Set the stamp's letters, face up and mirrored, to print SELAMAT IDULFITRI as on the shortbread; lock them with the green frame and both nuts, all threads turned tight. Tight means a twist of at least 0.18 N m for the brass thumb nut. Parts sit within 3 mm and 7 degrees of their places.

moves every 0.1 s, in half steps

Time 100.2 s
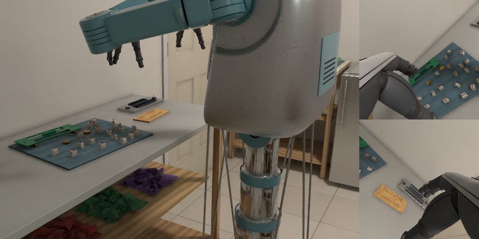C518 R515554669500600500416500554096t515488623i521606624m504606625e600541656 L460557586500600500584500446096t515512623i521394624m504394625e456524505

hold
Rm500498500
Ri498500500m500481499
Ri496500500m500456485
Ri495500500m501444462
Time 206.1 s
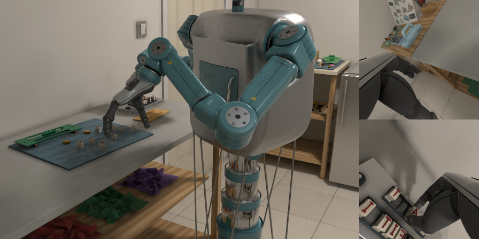C518 R452626736521597510416513552006t515531624i516560625m506544563e528578688 L469588508500600500584500554096t515512623i521394624m504394625e538577479

R492504499
R486504502498500501500
R491504502495500510500
R503504503491500521500
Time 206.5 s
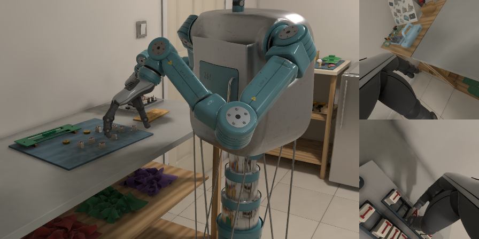C518 R451627736519598508416512553006t514530624i516559625m506544563e527579688 L469588508500600500584500554096t515512623i521394624m504394625e537577479

R511506504488498529500
R514508504486498530500
R511508504490500519500t503514497i502490497m500501500
hold
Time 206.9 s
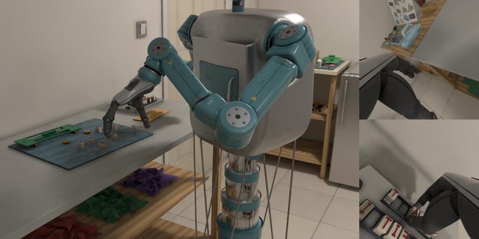C518 R452628737501600500415501552006t515531624i516560625m506544563e532582684 L469588508500600500584500554096t515512623i521394624m504394625e538577479

hold
hold
R500502500t502509497i501491497
Rt500503499i500497499
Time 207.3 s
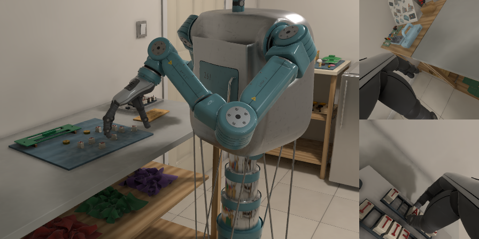C518 R453628737500600500415501552006t515531624i516560625m506545563e532582684 L469588508500600500584500554096t515512623i521394624m504394625e538577479

Rt500499500i500501500
Rt500499500i500501500
Rt500498500i500502500
R500496500t500498500i500502500
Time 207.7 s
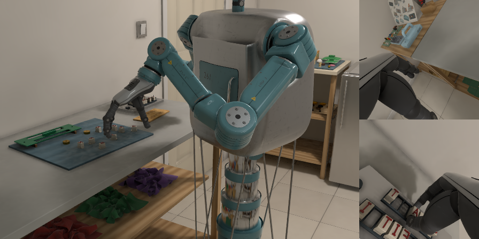C518 R453628737501600499415501552010t515529624i516562625m506545563e532582684 L469588508500600500584500554096t515512623i521394624m504394625e538577479

R502476499t500495500i500506500m500499502
R500456497t500497500m500501504
R492456488500490500500i499504500m500500505
R482468476500476500500m500500506
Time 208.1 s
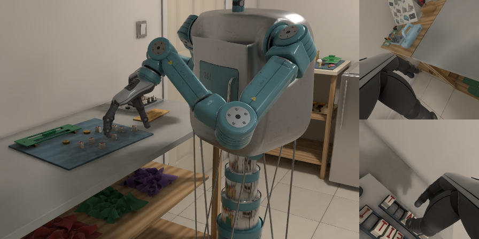C518 R452621735501600500413501550016t515526624i516568626m506545566e533580686 L469588508500600500584500554096t515512623i521394624m504394625e538577479

R471478457500458500500
R462484437500442500500
R459492424500430500500m500500502
R457498416500422500500m500500502
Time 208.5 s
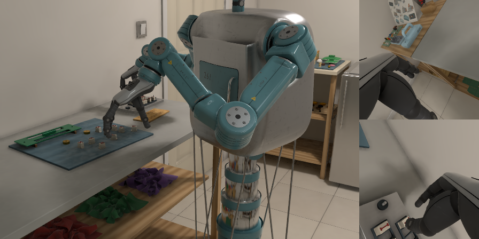C518 R444618721501600501400501504016t515526624i515568626m506545571e531577688 L469588508500600500584500554096t515512623i521394624m504394625e538577479

R462500412498420501500m500500502
R463500411497418500500m500500502
R469500411497418500500
R473500410498420501500m500500502
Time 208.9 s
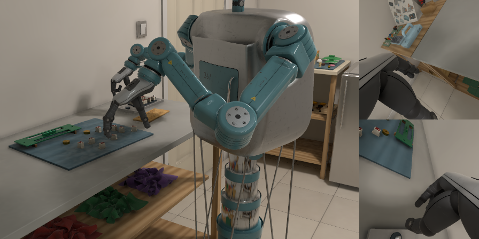C518 R436618701500600500416500446016t515526624i515568626m506544573e521575691 L469588508500600500584500554096t515512623i521394624m504394625e538577479

R480500409500420500500
R483500409500418500500m500499501
R487500408499418498500
R490500408499420498500
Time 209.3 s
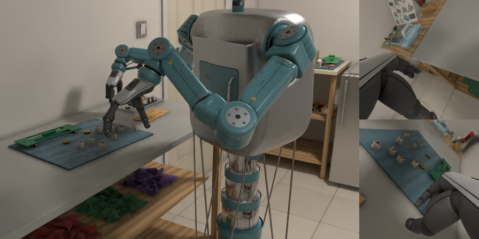C518 R433618681501600500462501407015t515526624i515568626m507544574e509572692 L469588508500600500584500554096t515512623i521394624m504394625e537577479

R497500408498420501500
R502500407498420501500
R506500405499420498500
R509500406499420498500e433470492
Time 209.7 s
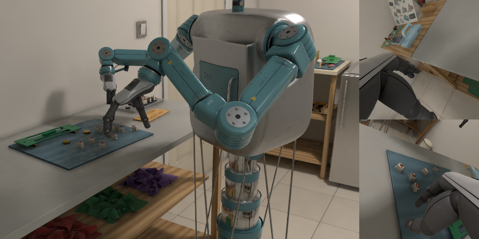C518 R433618664500600500514500401015t515526624i515568626m507543574e495569691 L469588508500600500584500554096t515512623i521394624m504394625e537577479

R513508405499420498500
R517516406498422501500
R519520418498432501500
R519520433499446498500
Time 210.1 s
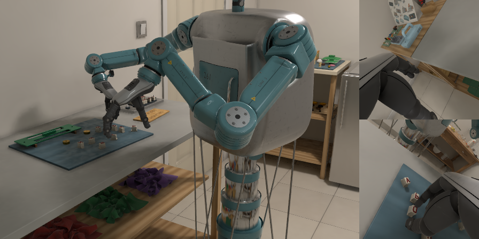C518 R437621642500600501569500428015t515526624i515568626m507543574e481564687 L469588508500600500584500554096t515512623i521394624m504394625e537577479

R515520453499462498500
R510518468498474501500
hold
R502504496
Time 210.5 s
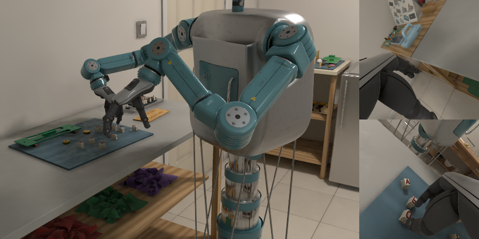C518 R439624637500600500580500440015t515526624i515568626m507543574e476566683 L469588508500600500584500554096t515512623i521394624m504394625e537577479

R500502500500500500500
R500500500
R500502500t500502500i500497500
R498520501t500505500i500495500
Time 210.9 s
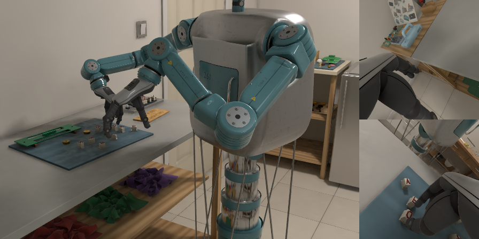C518 R439625637500600500580500440014t515527624i515567626m507543574e476566683 L469588508500600500584500554096t515512623i521394624m504394625e537577479

R498536501i500494500
R498530501t500504500i500494500
R498512501500498500500t500504500i500494500
R500504500t500501500i500498500
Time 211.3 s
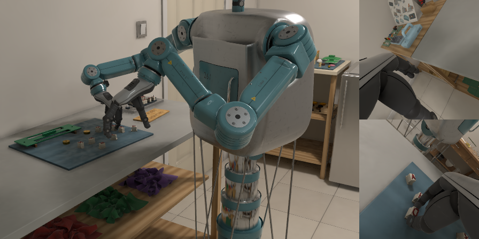C518 R438629637500600500580500441007t515530624i515562626m507543574e476569681 L469588508500600500584500554096t515512623i521394624m504394625e537577479

Rt501503499i501496498
Rt501507498i501492497m500500497
Rt501509497i501491497
R500494500t501510497i502490497m500500497
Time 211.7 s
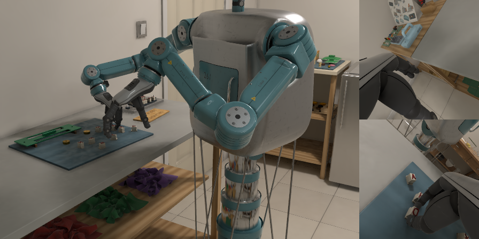C518 R439630637500600500580500441006t515531624i516560625m507544571e476569681 L469588508500600500584500554096t515512623i521394624m504394625e537577479

R500470500t501512497i502489497m500500497
R501448502500502500500i502488496m500500497
R502456509500508500500m500500497
R504474517499514498500m500500497
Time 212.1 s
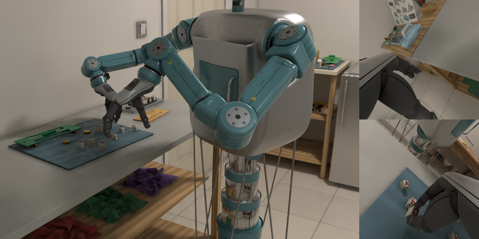C518 R439621638500600500578500438006t515531624i516560625m507544568e477564684 L469588508500600500584500554096t515512623i521394624m504394625e537577479

R508480528496522498500
R511478538496532498500t501512496m500500497
R517484557496548501500
R522494576496564501500m500500497
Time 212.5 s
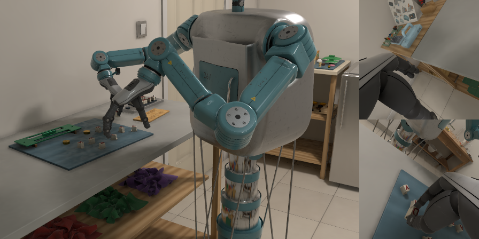C518 R441618646500600497562498421006t515531624i516560625m507544565e487564690 L469588507500600500584500554096t515512623i521394624m504394625e538577479

R525498591496576501500
R528498600497582503500
R530500603498584501500m500501499e620526502
R530500600500586503500e611518495
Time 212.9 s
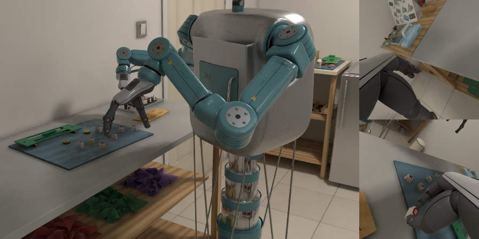C518 R448617669496600495498495400006t515531624i516560625m507544563e514572693 L469588508500600500584500554096t515512623i521394624m504394625e538577479

R530500600498586504500e605520484
R530500600500584506500e595516479
R529500599500584506500
R529500599501586504500
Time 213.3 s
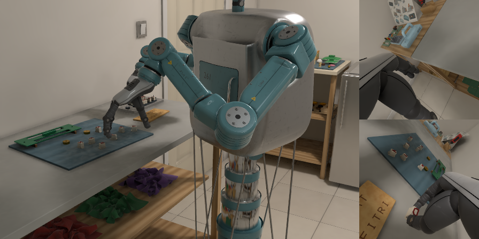C518 R454617688490600498445493416006t515531624i516560625m507545563e535576688 L469588508500600500584500554096t515512623i521394624m504394625e538577479

R529502599501586504500
R528500597502584506500
R528500597504584505500
R528500597504584505500
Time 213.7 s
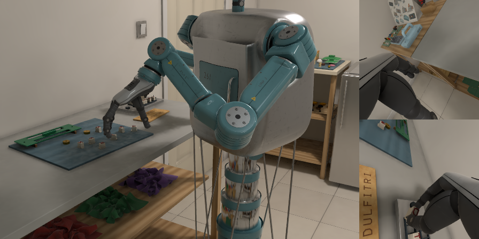C518 R461617713489599507404491473006t515531624i516560625m507545563e547578682 L469588508500600500584500554096t515512623i521394624m504394625e537577479

R526502599504586505500
R525502597505584503500
R522504587507576502500
R518506577507568502500
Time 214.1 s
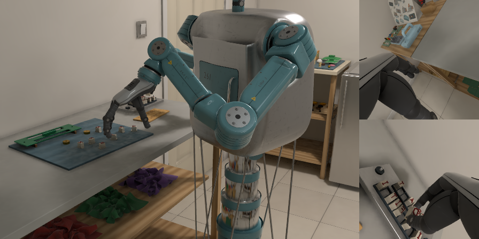C518 R466617731493599515404489526006t515531624i516560625m507545563e550580678 L469588508500600500584500554096t515512623i521394624m504394625e537577479

R513512555504550502500
R507516536503534500500
R501512517502518499500
R498506504
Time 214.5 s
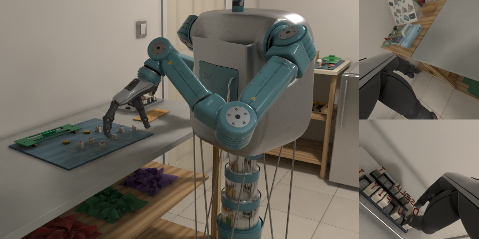C518 R469620741497598518415488551006t515531624i516560625m507545563e547584676 L469588508500600500584500554096t515512623i521394624m504394625e537577479

hold
hold
R497516503501498502500
R495530504
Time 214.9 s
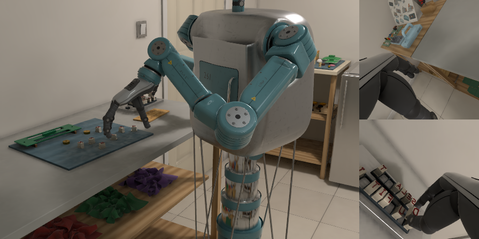C518 R469622741496598519415487551006t515531624i516560625m507545563e547584676 L469588508500600500584500554096t515512623i521394624m504394625e537577479

R495530504
R498522504
R500514503
R502508499
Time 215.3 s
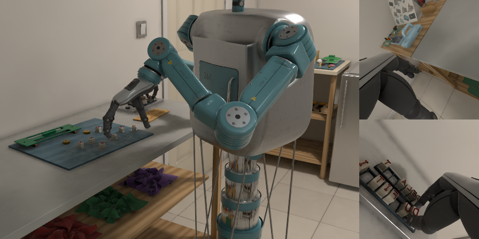C518 R468626742496598519415487551006t515531624i516560625m507545563e546586675 L469588508500600500584500554096t515512623i521394624m504394625e537577479

R503504492
R507502486
R505504493490500498500
R500506503480500496500e483490520
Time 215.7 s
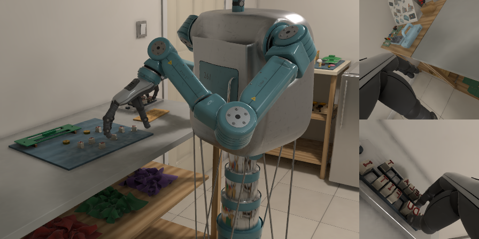C518 R469627740496599517415488551006t515532623i515561625m507545563e547586675 L469588508500600500584500554096t515512623i521394624m504394625e537577479

R498508513476500494500
R496508514474500494500
R498504510483500496500
R498502504
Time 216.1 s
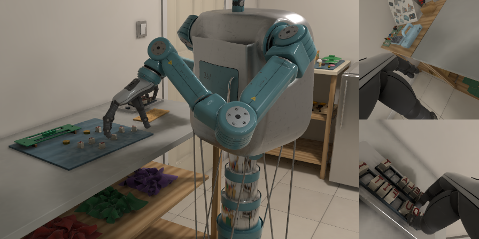C518 R469628742500600501415500552006t515532624i516560625m507545563e541582681 L469588508500600500584500554096t515512623i521394624m504394625e538577479

hold
R500502500500500500500
Rt501509498i501491497
R498500501t500503499i500497499
Rt500499500i500501500
R500500500t500499500
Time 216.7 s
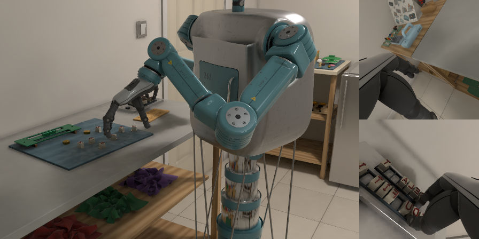C518 R469628742500600501415500552008t515530624i515561625m507545563e541582681 L469588508500600500584500554096t515512623i521394624m504394625e538577479

Rt500499500i500502500
Rt500498500i500503500
R500496500t500497500i500504500
R500476500i500503500
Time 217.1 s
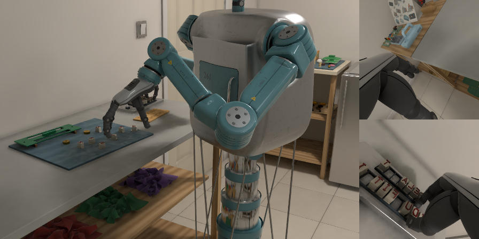C518 R469628742500600501415500552011t515528624i515564625m507545563e541582681 L469588508500600500584500554096t515512623i521394624m504394625e538577479

R499456498i500503500m500499504
R495462494500506500500m500498507
R487476488500512500500m499499509
R476480475499522498500t501499500i500501500
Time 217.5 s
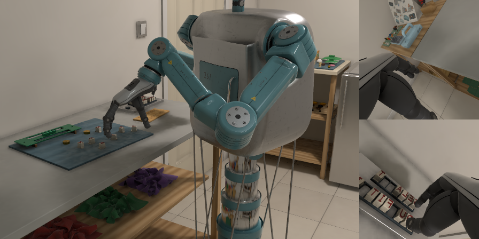C518 R467620740500600501418500558013t515527624i516567625m506543570e542581682 L469588508500600500584500554096t515512623i521394624m504394625e538577479

R467478465500532500500m500501504
R458486454500544500500m500500502
R453496445498552501500m500500502
R447500438498560501500
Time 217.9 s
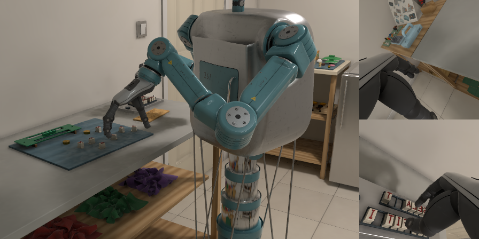C518 R458618729500600500442500582014t515526624i516568625m506543574e537586679 L469588508500600500584500554096t515512623i521394624m504394625e538577479

R444500432500566500500
R441500422500574500500
R441500416500578500500
R447500419500574500500
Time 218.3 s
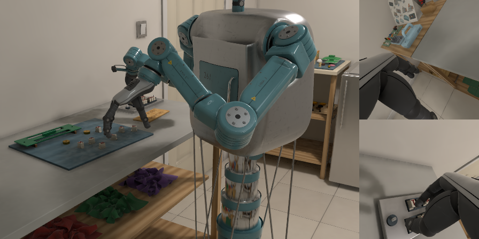C518 R445618712499600500493500600014t515526624i516568625m506543574e517595674 L469588508500600500584500554096t515512623i521394624m504394625e537577479

R455498428501566502500e389528444
R469498448501550502500e387544392
R481500459499534498500e403540377
R484502463497528497500e425518406
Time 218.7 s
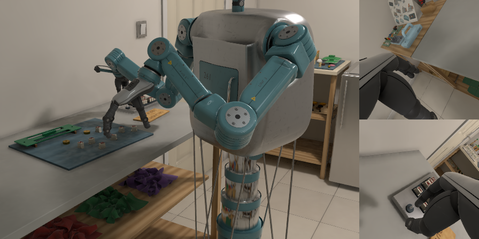C518 R439617701499600500527500596015t515526624i516568625m506543574e495602655 L469588507500600500584500554096t515512623i521394624m504394625e537577479

R482504460500534497500e427500415
R477504449502546499500e418488401
R472502430500558500500e407470385
R470500415500568500500e402450382
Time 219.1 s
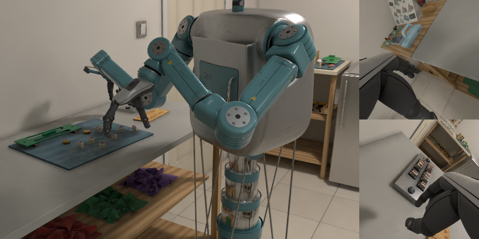C518 R434618691499600500556501583015t515526624i516568625m506543574e477599634 L469588508500600500584500554096t515512623i521394624m504394625e538577479

R468500407502576499500e404428385
R469500403502578499500e415412397
R474498404500574500500e429406416
R478498406500570500500e443406436
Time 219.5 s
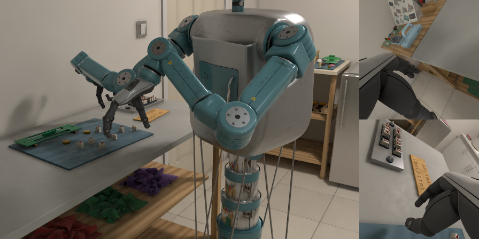C518 R427618668499600500594501535015t515526624i516568625m506543574e459582612 L469588508500600500584500554096t515512623i521394624m504394625e537577479

R482500408499568498500e456410451
R486502410499568498500e465418462
R490508411500568500500e473426468
R493514411502568499500e482432473
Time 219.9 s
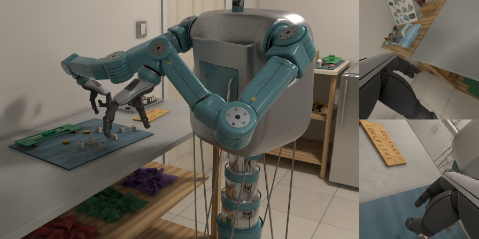C518 R424619648499600500599501485015t515526624i516568625m506543574e451564603 L469588508500600500584500554096t515512623i521394624m504394625e537577479

R495518415500564500500e486440478 L500498500
R497522426500556500500e492452481
R499522446500540500500e495466488
R499518464500526500500e496476495
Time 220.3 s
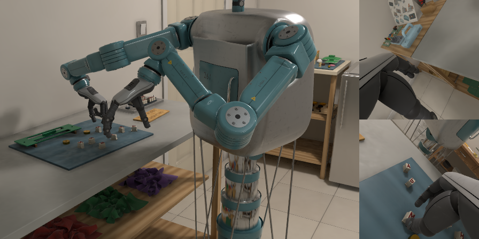C518 R424623634500600501588500453015t515526624i516568625m506543574e449554598 L469588507500600500584500554096t515512623i521394624m504394625e537577479

R500510484500514500500
hold
R500500500
hold
R500504500t500502500i500498500
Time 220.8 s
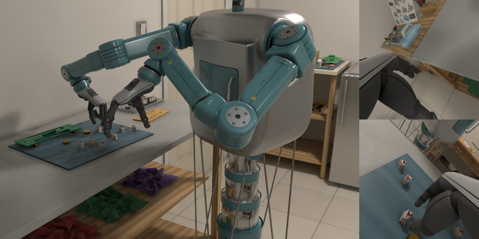C518 R424624632500600501585500448014t515526624i516568625m506543574e449552598 L469588508500600500584500554096t515512623i521394624m504394625e538577479

R498520501t500503500i500496500e495500510
R498532501497498500500e493498516
R500524500t500503501i500496500e493496514
R500510500500500500500i500496500e497494505
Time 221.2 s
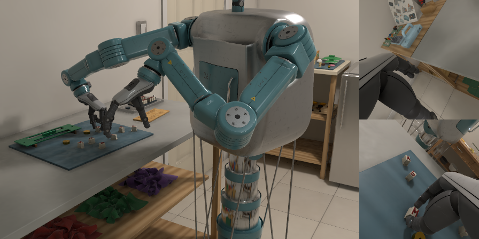C518 R424629632500600499586500448010t516529624i516564625m506543574e448552601 L469588508500600500584500554096t515512623i521394624m504394625e537577479

Rt500503500i500496500e498496501
Rt499505500i500495500
Rt500502500i500499500
Rt500505498i500495498m500500499
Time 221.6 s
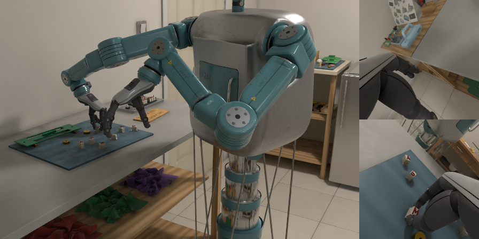C518 R424629632500600500585500448007t515531625i516562626m506543574e447551601 L469588508500600500584500554096t515512623i521394624m504394625e537577479

R500494500t501509497i501492497m500500497
R500470500i501491497e495466497
R500440500t501509498m500500497e495442491
R500416500m500500497e495426491
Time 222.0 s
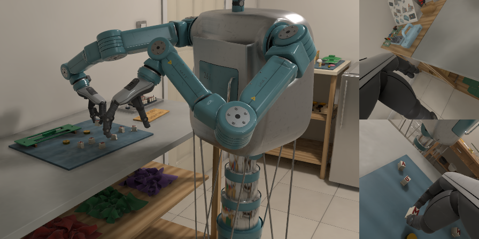C518 R424623632500600500585500448006t515531624i515561625m506543571e447545600 L469588508500600500584500554096t515512623i521394624m504394625e537577479

R500408500m500500497e499422490
R500418500m500500497e502438490
R500438500e505460490
R500466500m500500497e503482495
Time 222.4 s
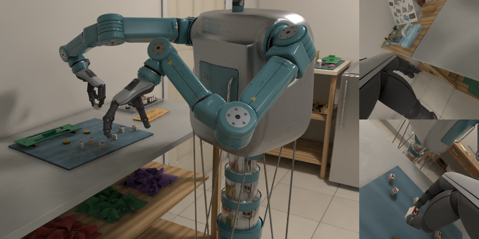C518 R424605632500600500585500448006t515532624i515561625m506544568e447532598 L469588507500600500584500554096t515512623i521394624m504394625e537577479

Re502494499
hold
Rm500500497
hold
R500502500500498500500
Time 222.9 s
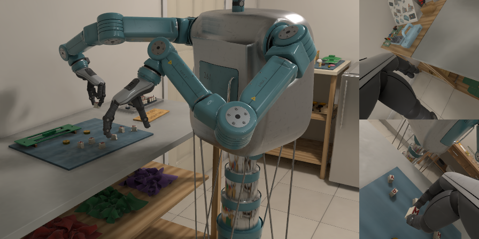C518 R424604632500600500585500448006t515532624i515561625m506544564e447531598 L469588508500600500584500554096t515512623i521394624m504394625e537577479

R501506504500496500500m500501499
R502510512500494500500e498516501
R503514516500490500500e498526501
R503520521500486500500e500534500
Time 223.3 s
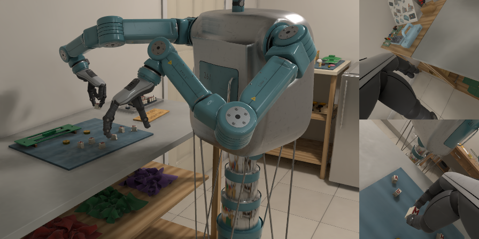C518 R424606634500600500588500452006t515532624i515561625m507545563e447534598 L469588508500600500584500554096t515512623i521394624m504394625e537577479

R505524527500480500500e500542503
R507526536500476500500e501550504
R508528543500470500500e504556505
R509528550500464500500e505562506
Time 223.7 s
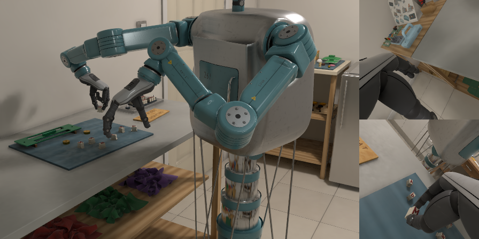C518 R425612642500600500595500469006t515532624i515561625m507545563e447545599 L469588508500600500584500554096t515512623i521394624m504394625e538577479

R508524556501458502500e510562505
R508520559501452502500e514562504
R511514559500448500500e517560501
R512508558500446500500e520558499
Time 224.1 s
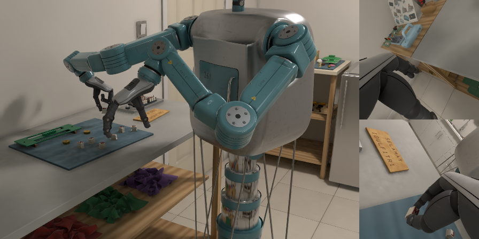C518 R427616653500600500600500498006t515532624i515561625m507545563e450558600 L469588508500600500584500554096t515512623i521394624m504394625e538577479

R511504556500444500500e523558496
R511498556500440500500e527558495
R513494555500438500500e532558494
R513490552501436502500e535556494
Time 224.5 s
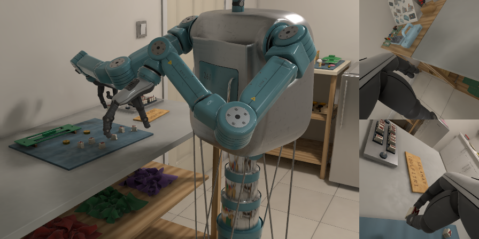C518 R430616666500600500589500545006t515532624i515561625m507545563e455570599 L469588508500600500584500554096t515512623i521394624m504394625e537577479

R516486549500434500500e537554497
R517484548500434500500e537552503
R516484547500434500500e535550507
R516484547500434500500e533546511
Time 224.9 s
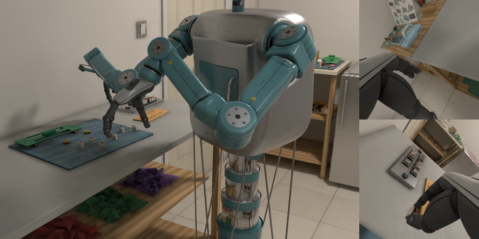C518 R433613676500600500562501578006t515532624i515561625m507545563e463582600 L469588508500600500584500554096t515512623i521394624m504394625e537577479

R516484544500434500500e529540515
R516484544500436500500e524534519
R516488544500438500500
R516490544500440500500
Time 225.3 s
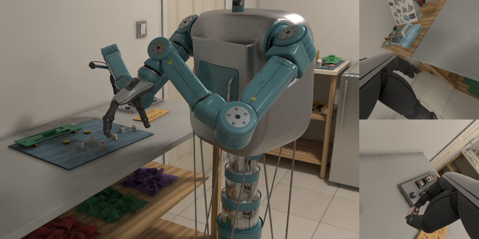C518 R437610687500600499513501599006t515532624i515561625m507545563e468589604 L469588508500600500584500554096t515512623i521394624m504394625e537577479

R518492545502442499500
R517496548502442499500e505518546
R517502554500444500500e500512555
R515504558500446500500e499512567
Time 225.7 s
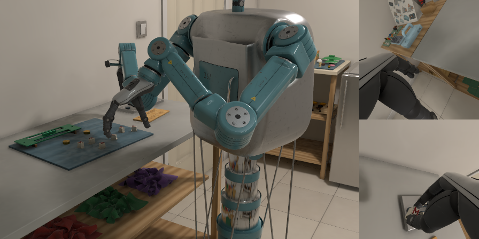C518 R440609696501600500475500597006t515532624i515561625m507545563e469593614 L469588508500600500584500554096t515512623i521394624m504394625e537577479

R518506564500450500500e501510578
R520508570500452500500e506508587
R521508574498454501500e514506596
R520502572500458503500e521504598
